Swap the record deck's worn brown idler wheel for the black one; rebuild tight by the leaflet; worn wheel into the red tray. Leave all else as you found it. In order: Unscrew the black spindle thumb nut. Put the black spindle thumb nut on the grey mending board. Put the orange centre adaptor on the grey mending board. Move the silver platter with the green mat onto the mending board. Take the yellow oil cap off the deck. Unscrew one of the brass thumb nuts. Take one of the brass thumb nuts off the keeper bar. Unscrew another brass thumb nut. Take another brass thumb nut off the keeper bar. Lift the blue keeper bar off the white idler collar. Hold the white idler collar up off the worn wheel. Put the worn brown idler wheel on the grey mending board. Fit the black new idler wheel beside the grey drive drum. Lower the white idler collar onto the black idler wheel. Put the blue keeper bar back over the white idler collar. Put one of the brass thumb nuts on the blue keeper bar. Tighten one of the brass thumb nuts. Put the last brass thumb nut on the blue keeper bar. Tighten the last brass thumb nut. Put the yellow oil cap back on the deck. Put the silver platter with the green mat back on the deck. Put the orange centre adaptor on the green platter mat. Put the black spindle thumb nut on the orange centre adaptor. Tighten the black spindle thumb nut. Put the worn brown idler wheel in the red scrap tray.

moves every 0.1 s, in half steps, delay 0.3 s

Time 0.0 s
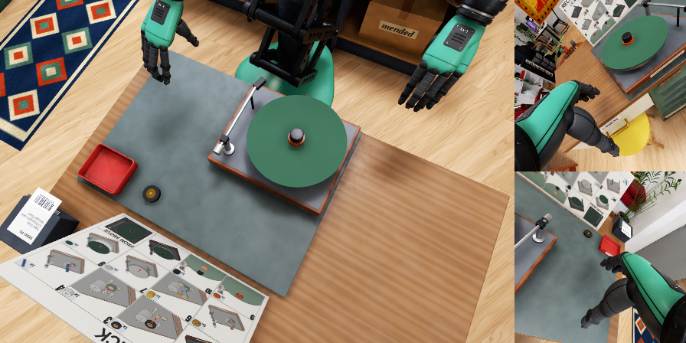C572 R447641365500600500443500418096t515488623i521606624m504606625r487607622l472604602e418615456 L577642345500600501557500582096t515512623i521394624m504394625r487393622l472396602e619648420

hold
B502502502
B508509506
B516518512
B524526517
B530533522
L502504494 B534538526
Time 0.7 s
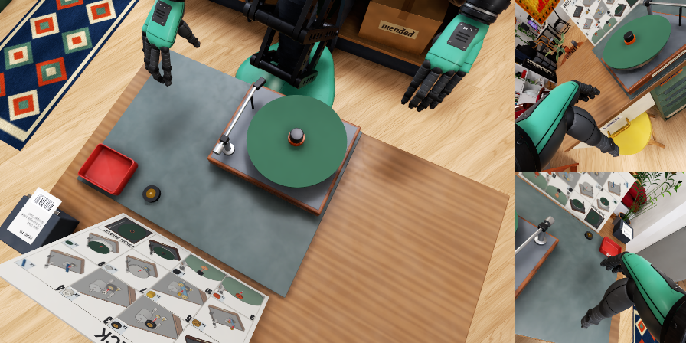C572 R450640360500600499445499417096t515488623i521606624m504606625r487607622l472604602e420615450 L580641343500600500555500583096t515512623i521394624m504394625r487393622l472396602e621648417

B537541528
B538542528
B537541527
B533538526
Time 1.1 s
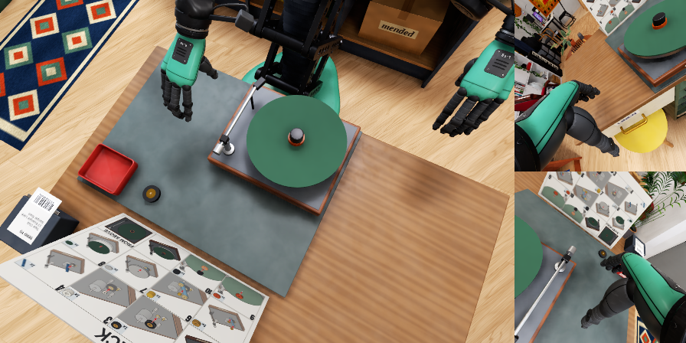C572 R464641334500600500451500413096t515488623i521606624m504606625r487607622l472604602e427615423 L596642326500600500549500587096t515512623i521394624m504394625r487393622l472396602e631648405

B528532522
B522525517
B515516511
hold
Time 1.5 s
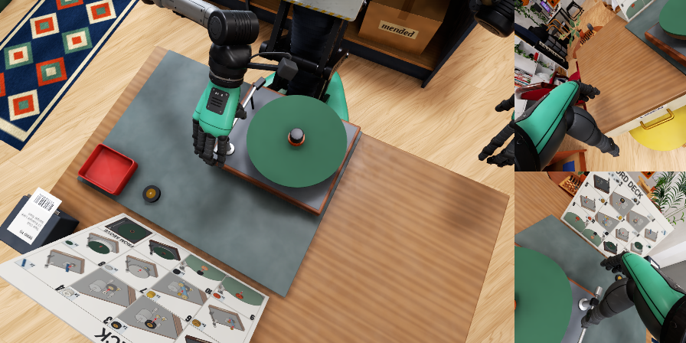C572 R480642312500600500457500410096t515488623i521606624m504606625r487607622l472604602e435615402 L611643313500600501544499590096t515512623i521394624m504394625r487393622l472396602e640648395

hold
hold
hold
R502500498
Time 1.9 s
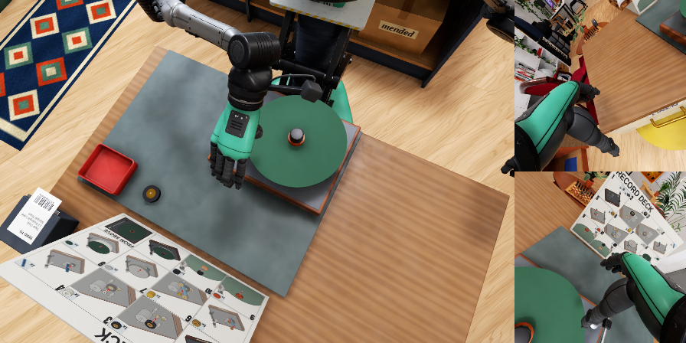C572 R486641303500600500459500409096t515488623i521606624m504606625r487607622l472604602e441615389 L618643308500600501541499591096t515512623i521394624m504394625r487393622l472396602e645648390

hold
hold
hold
hold
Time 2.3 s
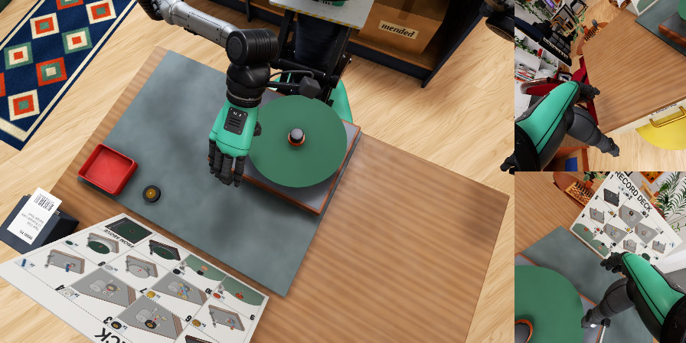C572 R486641304500600500459500409096t515488623i521606624m504606625r487607622l472604602e441615389 L617643308500600500541500591096t515512623i521394624m504394625r487393622l472396602e645648390

Lr500502500
Li501500500m501500500r500520501l501508504
Li502500500r501551487l503537506
Li502500500m502500500r502562457l507561486
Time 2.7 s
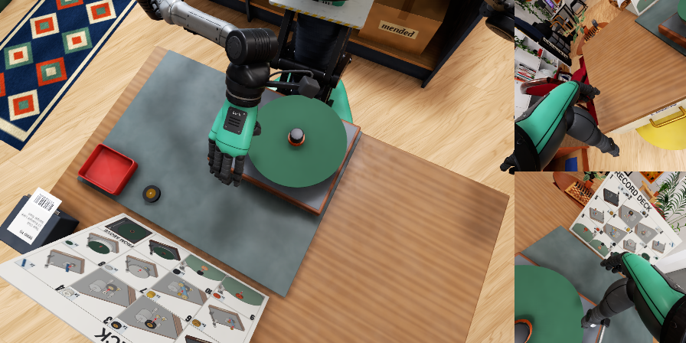C572 R486641304500600500459500409096t515488623i521606624m504606625r487607622l472604602e441615389 L617642309500600500541500591096t515512623i521394624m504394625r487393622l472396602e645648390

Lr502541448l506552460
Ll504525456
Ll501504474
hold
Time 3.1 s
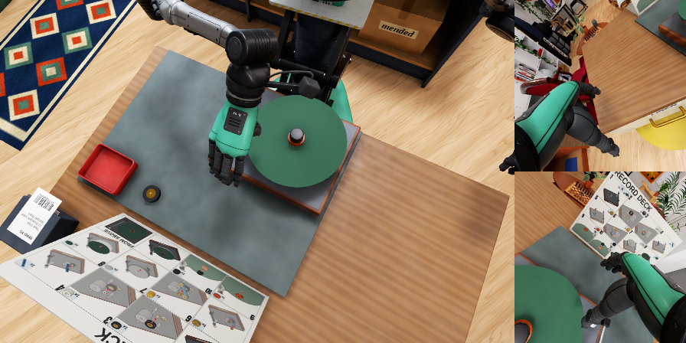C572 R486641304500600500459500409096t515488623i521606624m504606625r487607622l472604602e441615389 L617642308500600500541500591096t515512623i523394624m506394625r489459583l478458589e645648390

Lr500500498
Rr500499500 Lr500500498l500500498
Ri501500500m501500500r500480501l501492504 Lr500500498
Ri502500500m502500500r501448487l503463506 Lr500500498l500500498
Ri502500500r502438457l507439486
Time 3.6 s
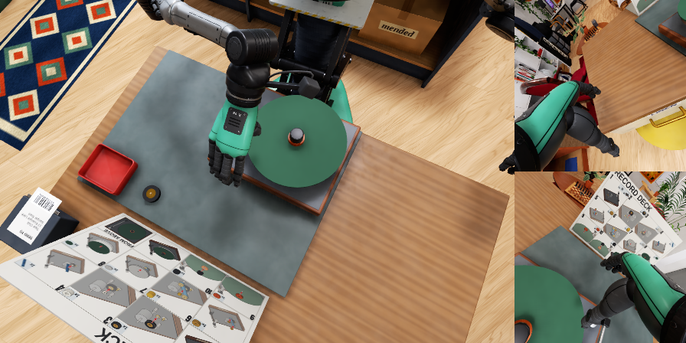C572 R486641304500600500459500409096t515488623i521606624m504606625r487606622l472604602e441615389 L617642308500600500541500591096t515512623i523394624m506394625r490460568l479461562e645648390

Rr502459447l506448460 Ll500500499
Rl504475456
Rr501499488l500497475
Rr501500498l501500492
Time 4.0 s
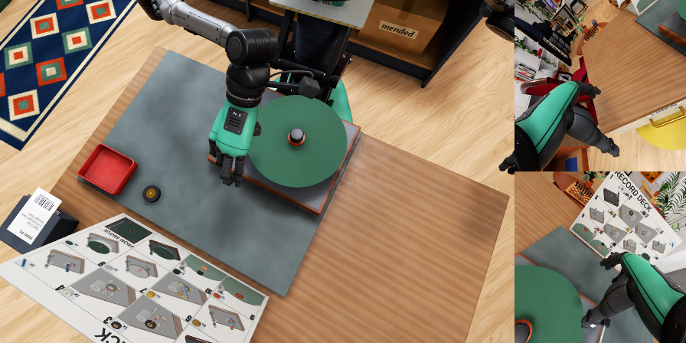C572 R486641304500600500459500409096t515488623i523605624m506606625r489540582l478542589e441615389 L617642308500600500541500591096t515512623i523394624m506394625r490460566l478461560e645648390

R498500504t500502501i500494501m500497500r500501497l501500495
R487498516t500508501i500489501m500492500l500500496
R473496533500502500500t500511501i501486501m500488500
R458492553t500512501i501488500m500488500r500500499l500500499
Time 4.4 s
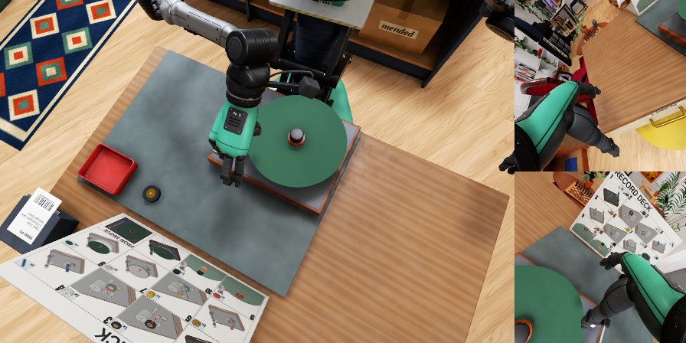C572 R486641304500600500459500409096t515488623i523604625m506606625r490540569l479539562e441615389 L617642308500600500541500591096t515512623i523394624m506394625r490460566l478461560e645648390

R446492570500502500500t500512500i500489500m500488500
R438492578502504500500t500512500i500490500m500488500
R435490582t500511500i500496500m500490500
R433490584502502500500t500505500i500497500m501495500
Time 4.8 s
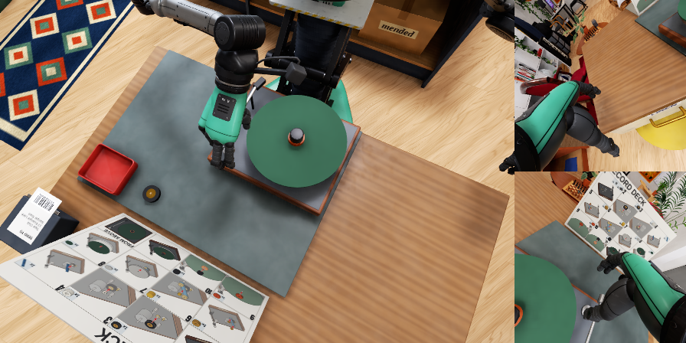C572 R478640314500600499458499409071t515503625i524587626m506591625r490540566l479539560e431616397 L617642308500600501541500591096t515512623i523394624m506394625r490460566l478461560e645648390

R433490584502504500500t500503500m501497500
R433490584t500509499i499493499m500495499r500500499l500500499
R435490584502502500500t500501500i500499500m500499500r500499500l501500500
R435490584502502500500r500500501l501500500
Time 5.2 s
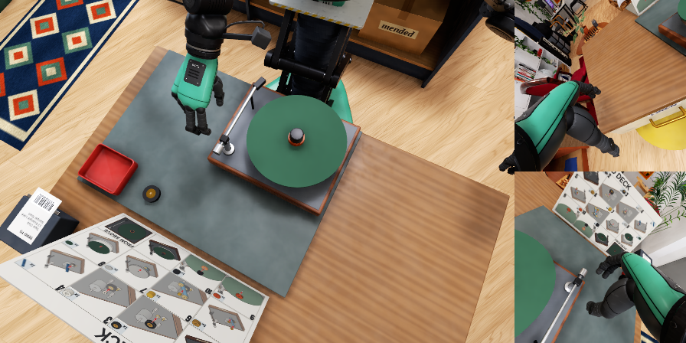C572 R464638331500600499456499410054t515512625i524581626m507581625r490540566l479539560e419616413 L617642308500600500541500591096t515512623i523394624m506394625r490460566l478461560e645648390

R435490582502504500500r500500501l500500501
R438490578
R444492568502502500500
R458494553502502500500
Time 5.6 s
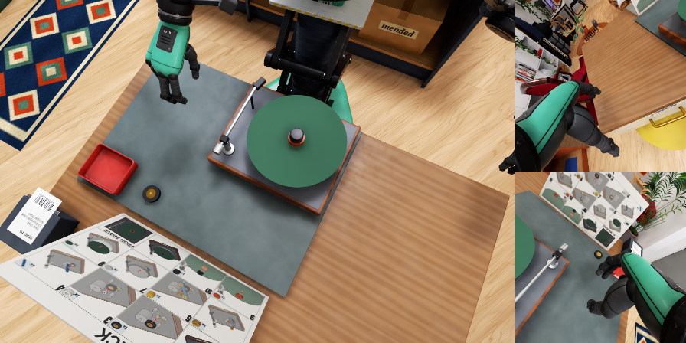C572 R451636348500600499454499411051t515514624i524580626m506580625r490540566l479539560e411615434 L617642308500600500541500591096t515512623i523394624m506394625r490460566l478461560e645648390

R471494537
R485496518
hold
hold
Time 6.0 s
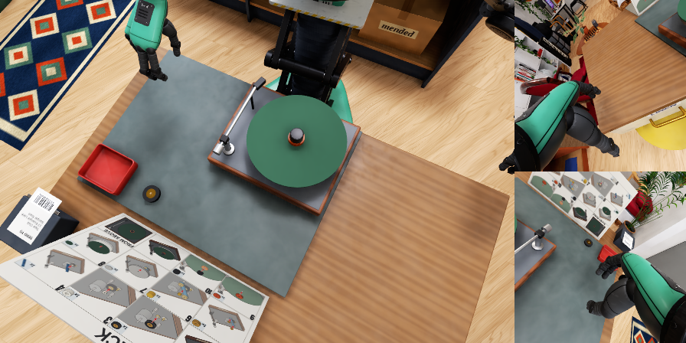C572 R442635360500600500453500412052t515513625i524580626m507580625r490540566l479539560e410613451 L617642309500600500541500591096t515512623i523394624m506394625r490460566l478461560e645648390

hold
hold
L498498498
L494498494496502500500
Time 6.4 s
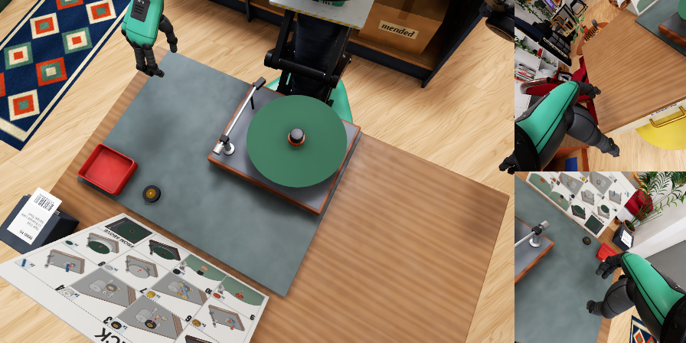C572 R441635361500600500453500412052t515513625i524580626m507580625r490540566l479539560e410612452 L617642308500600500541500591096t515512623i523394624m506394625r490460566l478461560e645648390

R500500500 L488496486494506498500
L479494479490508498500
L471492471486510498500e495500484
L465490465482512497500e493502480
L457486459480516495500e493498476
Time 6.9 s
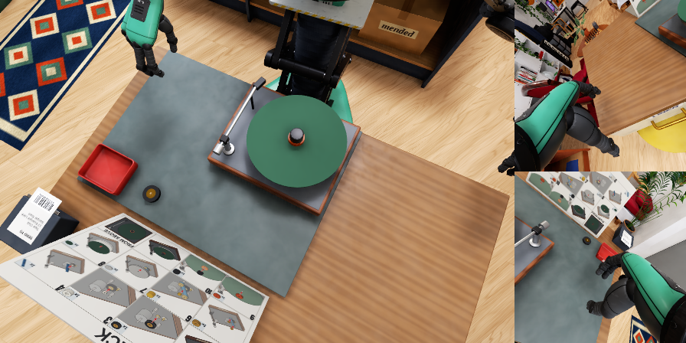C572 R441635361500600500453500412052t515513625i524580626m507580625r490540566l479539560e410612452 L615642306501600498544502590096t515512623i523394624m506394625r490460566l478461560e645647389

L449482454476518495500e493496474
L440478450470520495500e493496472
L432474450468522495500e493496472
L424470448464524493500e493492468
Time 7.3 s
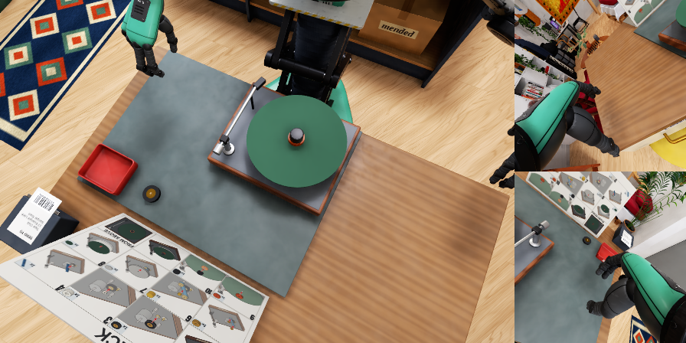C572 R441635361500600500453500412052t515513625i524580626m507580625r490540566l479539560e410612452 L608639298502599485552512584096t515512623i523394624m506394625r490460566l478461560e644647384

L416462449460526491500e491490468
L410462453456528491500e489490466
L405454457454530491500e491486466
L401454463450530490500e491484466
